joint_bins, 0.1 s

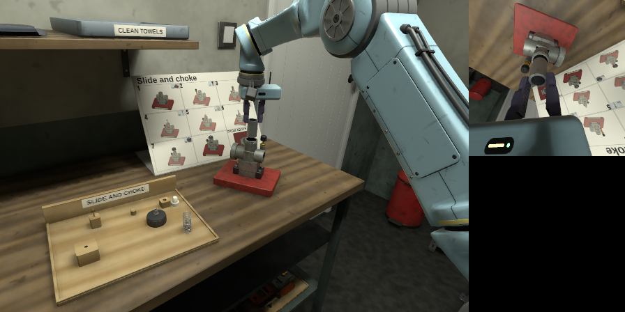R joints 13 42 -3 63 -25 89 -13, 665 -154 195, 0 -1 -100, 48 88 -1, 26. Torso joints 509. Base. Camera 126 350 420, 69 -59 -42, -63 -77 6

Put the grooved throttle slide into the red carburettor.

129 128 129 128 129 128 127 0 128 128 128 128
